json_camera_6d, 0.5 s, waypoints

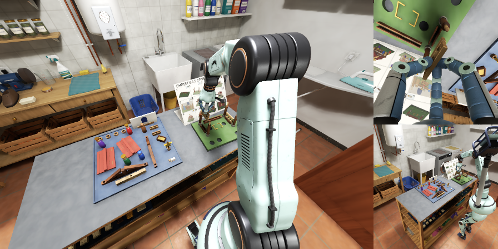R 111 -83 742, -2 66 75, -92 27 -27, 5, tips 0 -14 147, 8 5 145, -5 5 146. Base. Camera 684, 0 -69 -73
{"arm": {"position": [0.111, -0.083, 0.742], "rotation": [0.382, 0.699, -0.605, -0.924, 0.274, -0.267], "gripper": 0.005, "thumb": [0.000, -0.014, 0.147], "index": [0.008, 0.005, 0.145], "middle": [-0.005, 0.005, 0.146]}, "base": [0.000, 0.000, 0.000]}

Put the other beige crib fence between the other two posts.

{"arm": {"position": [0.113, -0.021, 0.808], "rotation": [0.386, 0.697, -0.604, -0.922, 0.280, -0.266], "gripper": 0.000, "thumb": [0.000, -0.006, 0.143], "index": [0.005, 0.001, 0.142], "middle": [0.000, -0.004, 0.141]}, "base": [0.000, 0.000, 0.000]}
